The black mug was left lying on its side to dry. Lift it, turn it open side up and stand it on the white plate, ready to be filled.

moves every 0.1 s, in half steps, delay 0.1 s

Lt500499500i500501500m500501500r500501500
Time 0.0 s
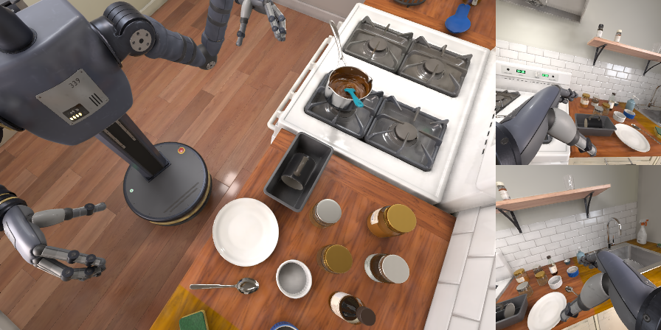C568 R430612262581557513535472411096t515488623i521606624m504606625r487607622l472604602e331642241 L506616390498551414411539525096t515512623i521394624m504394625r487393622l472396602e456676437

L509510488504498495500t500491501i500509501m500509500r500509500l500507504
L521524468508494489500t500489501i500513501m500512500r500512500l500509505
L533538449514490483500t500485501i500514501m500512500r500512500l501509504
L542546435516488480500t500487500i500512500m500512500r500512500l501510504
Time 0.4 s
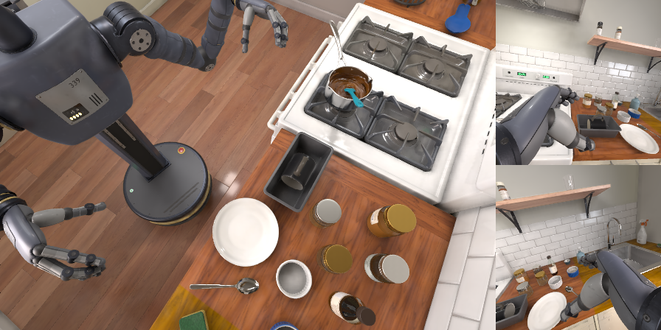C568 R430612262581557513535472411096t515488623i521606624m504606625r487607622l472604602e331642241 L509620386504555417413543524084t515503624i521405625m504403625r487403622l472403606e455678436

L542548428518488479500t500487500i500512500m500512500r500512500l500508503
L539548423520486478500t500487500i500511500m500512500r500512500l500513502
L537548422519486476500t500487500i500512500m500512500r500512500l500513501
L533548420517486477500t500489500i500512500m500512500r500512500l500511500
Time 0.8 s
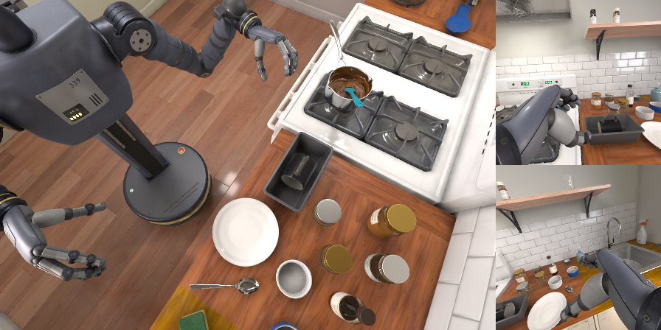C568 R431612262581557513535472411096t515488623i521606624m504606625r487607622l472604602e331642241 L519631370521564426418553523054t515487624i521420626m504418625r488417622l472416610e453681432

L528548415517486477500t500491500i500505500m500511500r500511500l500509499
L524546411519486476500t500498500i500505500m500505500r500505500l500503500
L518544410520486475500t500498500i500503500m500504500r500504500l500504500e492526436
L512542411520486475500t500498500m500501500l500502500e486528425
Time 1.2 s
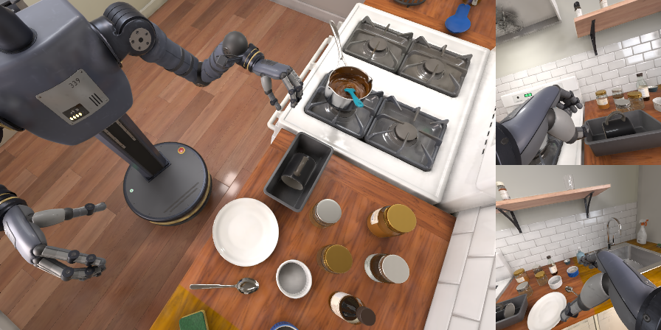C568 R431612262581557513535472411096t515488623i521606624m504606625r487607622l472604602e331642241 L526642352540568439426564523034t515478624i521428626m504429625r488428622l472426609e451686424

L506538412520486475500t501488497i500507498m500504499e479528422
L500534415520486475500t500496499i500503499m500502499e475526422
L495528422519486473500t500501500i500499500m500501500e469522424
L494526428520486475500m500499501e470516434
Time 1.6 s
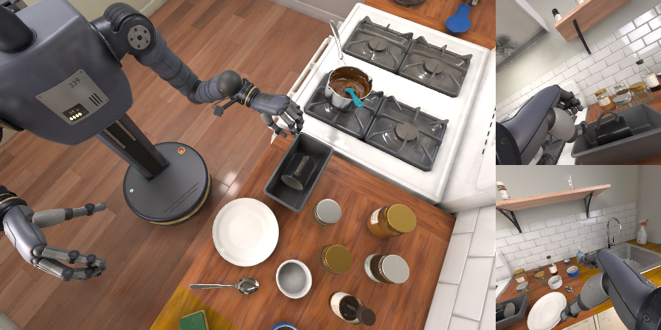C568 R430612262581557513535472411096t515488623i521606624m504606625r487607622l472604602e331642241 L528650333558567455437573527023t516471623i521434624m504432625r488430622l472428609e447691407

L493520438518486479500e484508459
L491512452514490481500e497502479
L494506473508494486500e502500492
L500504491
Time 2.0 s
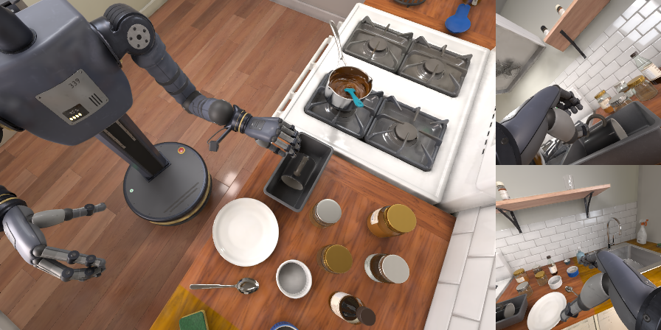C568 R430612262581557513535472411096t515488623i521606624m504606625r487607622l472604602e331642241 L526654321572562468447578531030t515476624i521431625m504431626r488430622l472428609e444693396

hold
hold
L502502499
L510510494
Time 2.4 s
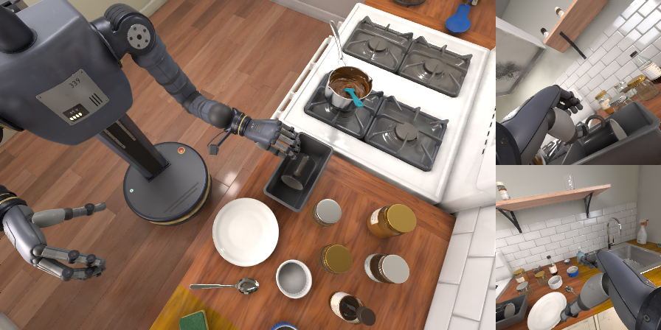C568 R430612262581557513535472411096t515488623i521606624m504606625r487607622l472604602e331642241 L526654320573561469447579531030t515476624i521431625m504431626r488430622l472428609e444693396

L524518489
L532522484
L538524481
L536518482
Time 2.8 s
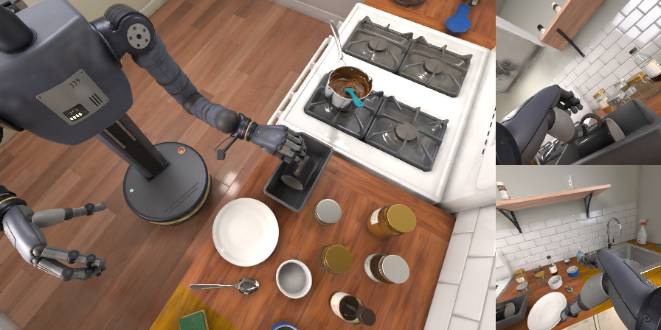C568 R430612262581557513535472411096t515488623i521606624m504606625r487607622l472604602e331642241 L532658318573561469447579531030t515476624i521431625m504431626r488430622l472428609e445693395

L532510487
L525506491
L518504492
L510500494
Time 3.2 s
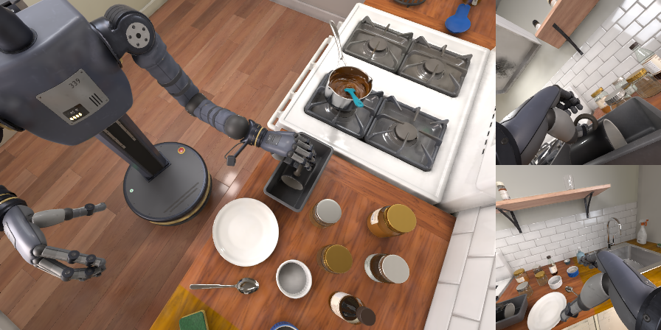C568 R430612262581557513535472411096t515488623i521606624m504606625r487607622l472604602e331642241 L538661315573561469447579531030t515476624i521431625m504431626r488430622l472428609e448692392

hold
hold
L498500501
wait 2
Lt500496500i500504500m500506499r500505500l500505500
L502500499
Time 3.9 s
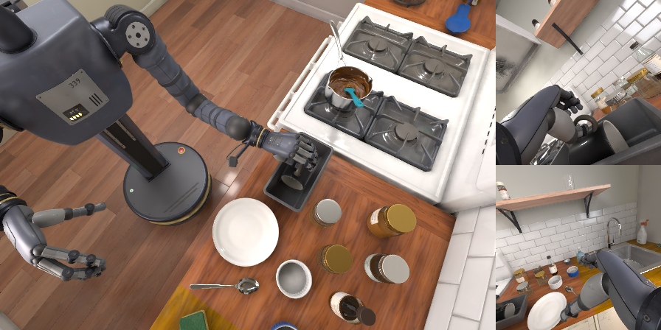C568 R430612262581557513535472411096t515488623i521606624m504606625r487607622l472604602e331642241 L539661314573561469447579531030t515476624i521431625m504431626r488430622l472428609e448692391

L505500497t500496500i500505500r500505500l500505500
L505498497t500496500i500505500m500504500r500505500l500505500
L507498496i500505500m500504500r500505500l500505500
L507498496t500497500i500505500m500504500r500505500l500505500
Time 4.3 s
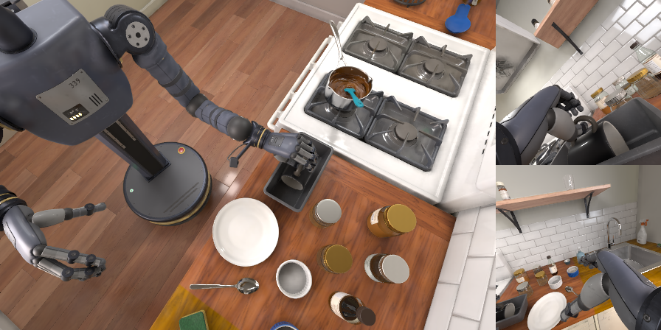C568 R430612262581557513535472411096t515488623i521606624m504606625r487607622l472604602e331642241 L540660314573561469447579531020t515471624i521436625m504437625r488436622l472434609e449691391

R508508502503498498500 L507498496t500497500i500505500m500504500r500505500l500505500
R518516504506496494500 L507496496t500496500i500505500m500504500r500505500l500505500
R528526505508496493500 L505484497t500501500i500505500m500504500r500505500l500505500
R535532506510496490500 L501468497i500505500m500504500r500505500l500506500
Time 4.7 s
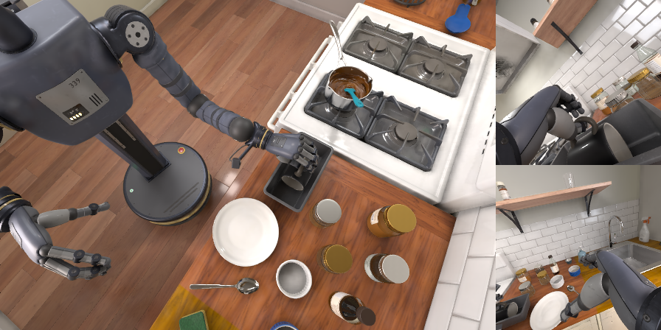C568 R432613262582555516536473411096t515488623i521606624m504606625r487607622l472604602e331644242 L542660313573561469447579531012t515469624i521442625m504442625r488442622l472440609e450691390

R541536507514494488500 L499446498i500505500m500504500r500505500l501505500
R545540507515492487500 L498428497500502500500i500505500m500504501
R548542508515492487500 L488420491493506504500t499495499i500501499m500499500r500504500l501504500e544474485
R548544508515492485500 L477420483484510509500t500485496i499505497m500501498l500503500
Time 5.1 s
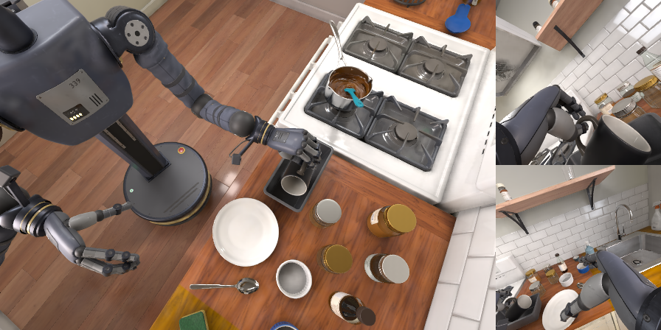C568 R442621264585546525538479410096t515488623i521606624m504606625r487607622l472604602e333653246 L542650312573561468447579531011t516473625i521448626m504447625r487448622l473447609e456688387

R548544508515490485500 L467442475479514512500t502471490i499511494m500504496
R547544506517490486500 L459466468474516515500t505460481i499517491m501509495
R544542505517492486500 L454486466472518516500t505466481i499516491m501508496
R544540505516492484500 L455496468472518516500t506469483i499518491m500507498r500502500l500501500e486508503
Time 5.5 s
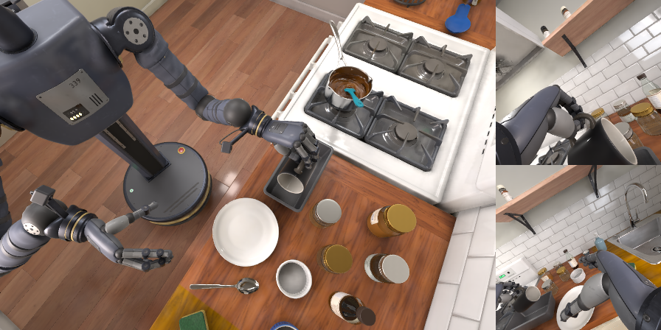C568 R453630266587534536543485411096t515488623i521606624m504606625r487607622l472604602e336664252 L535637306564561452443579525000t514459621i520452623m504450622r487451622l472449609e459685382

R547540506516492484500 L456504470472518516500e491508517
R545540507517492486500 L458504471473518513500t506471484i498520490m500507497l500502500e484510512
R543540503517492486500e522540540 L457506469473518513500t507471483i498523489m501508496l500501500e486510512
R541540500517492486500e525542545 L455506465472518516500t507470483e487510514
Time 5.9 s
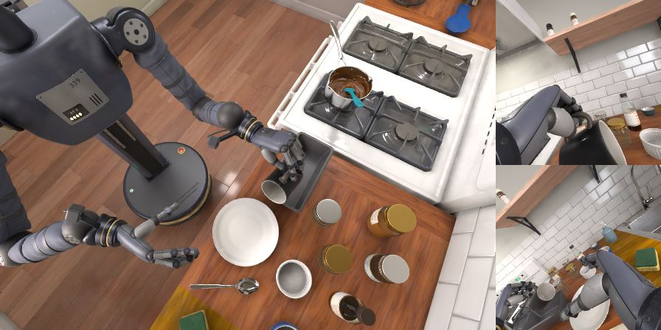C568 R463639268587518545547492412096t515488623i521606624m504606625r487607622l472604602e340672259 L525638298549555432437576516000t513456620i520451624m504452623r487452622l472450609e456687383

R539538501517492486500e526536543 L457506469474518515500m501508496r501506497e488508511
R539536501515492485500e527526535 L460506470476518514500i497523488m501508496e487508510
R535534501514492488500e525518527 L465504474477516513500t507469482e487506505
R530528500514494488500e521510518 L469504478481512511500t507468481i497524487m502508496r501502499e490504506
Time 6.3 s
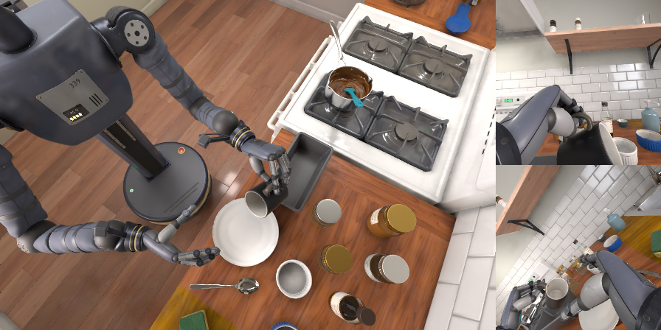C568 R472647268585502552552497415096t515488623i521606624m504606625r487607622l472604602e345680268 L515639290533544417431572510000t513456621i521451625m503453623r488455621l472451609e453689386

R522522499510496490500e515502506 L477502483486508508500e497502506
R516516500508496493500e510496497 L484502488490506506500m502508496e501502506
R509508500e505496497 L493500495495504503500t507467481r500501500e500500504
Re502500499 L497498499i497525486
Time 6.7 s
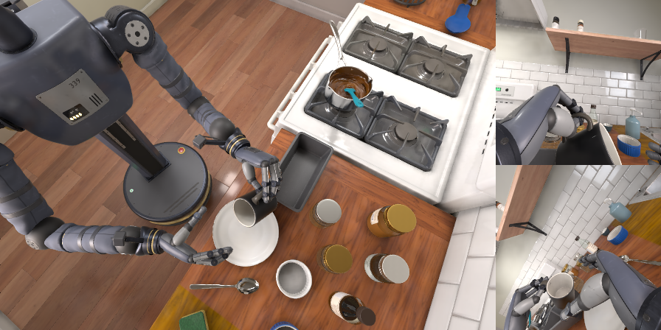C568 R478652268583492556556500417096t515488623i521606624m504606625r487607622l472604602e349680270 L510639286525536410427568507000t514457621i521451625m507452624r488456621l472451609e451690387

hold
Li497526486
Lt506468481i497525486r501503498
hold
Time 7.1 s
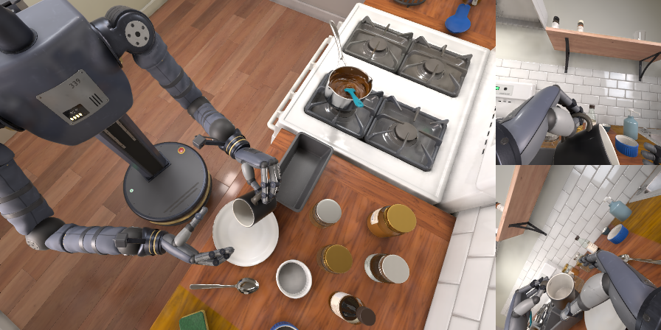C568 R478652268582491556556500417096t515488623i521606624m504606625r487607622l472604602e349680270 L509639285524535410427568507000t514457621i521451625m506452624r488456621l472451609e451690387

R510502506503498496500
R530510513508494489500 Lr500500499
R549510523510492485500
R561504532510494485500 Lr500499500
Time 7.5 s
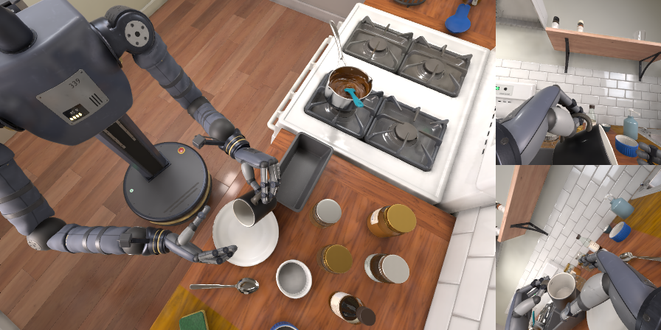C568 R481653269581487557558500418096t515488623i521606624m504606625r487607622l472604602e351679269 L509639285524535410427568507000t514457621i521452625m506452624r489457619l472451609e451690387

R563496538506496490500 Lt507468481
R556488542 Li497526486
R543486536
R533490525 Lr500501500
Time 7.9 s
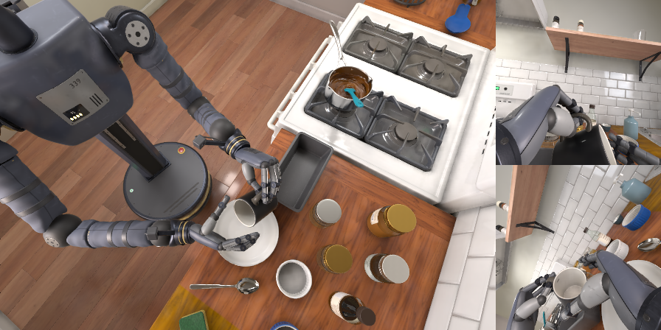C568 R494652277577478560561499421096t515488623i521606624m504606625r487607622l472604602e364678273 L509640285524535410427568507000t514457621i521451625m506452624r489456619l472451609e451690387

R520494516
hold
hold
Lr500501499
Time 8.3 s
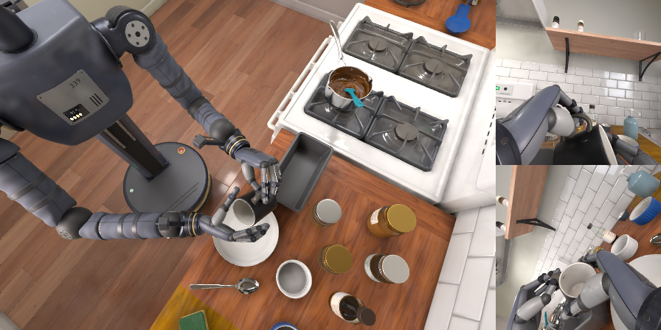C568 R499651281577478559561499421096t515488623i521606624m504606625r487607622l472604602e370678277 L509639285524535410427568507000t514457621i521451625m506452624r488457620l472451609e451690387

hold
hold
Rt500504501i500496501m500496500r500496500l500497502
Rm500495500r500495500
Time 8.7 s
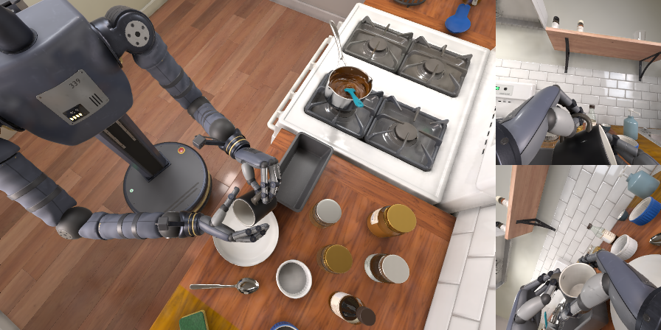C568 R499651281578478559561499420096t515488623i521606624m504606625r487607622l472604602e370678277 L509639285524535410427568507000t514457621i521452625m506452624r488457619l472451609e451690387

Ri500495501m500495500r500495500l500497502
Rt500507500i500494500m500495500r500495500l500496502
Rt500506500m500495500r500495500 Li497527485r500500501
Rt500506500i500496500m500495500r500495500l500497502
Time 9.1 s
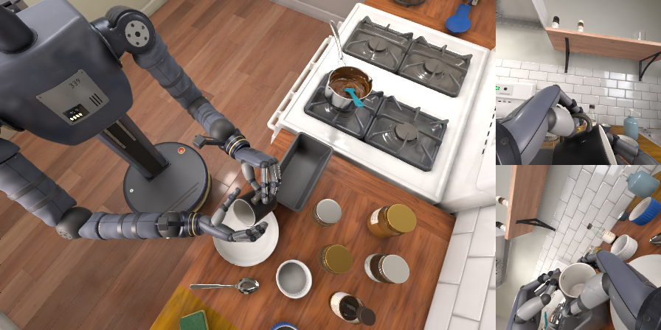C568 R499651281578478559561499420092t515493624i521599626m504601625r488601622l472601604e370678277 L509639285524535410427568507000t514457621i521452625m506452624r488457619l472451609e451690387

Rt500505500i500495500m500495500r500495500
Rt500506500i500495500m500495500r500495500l500498501
Rt500506500i500495500m500495500r500495500l501495502
Rt500506500i500495500m500495500r500495500l500495502
